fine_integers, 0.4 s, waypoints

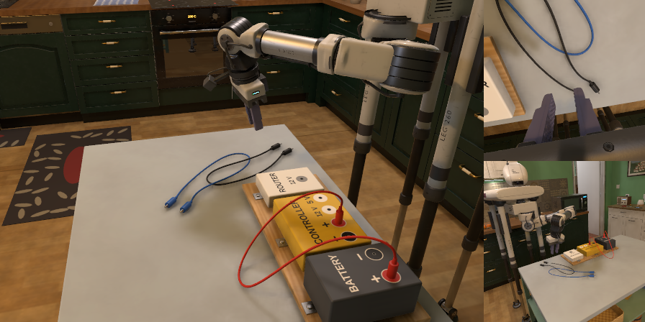R 606 -20 124, -24 -3 -97, -8 -100 5, 25. Base. Camera 1036 821 544, -37 -79 -49, -91 42 0
60648,-1960,12433,30724,-1365,-3791,2523,0,0,0

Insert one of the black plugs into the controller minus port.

60609,-8553,7352,30734,-241,-6646,2523,-6,-7,1
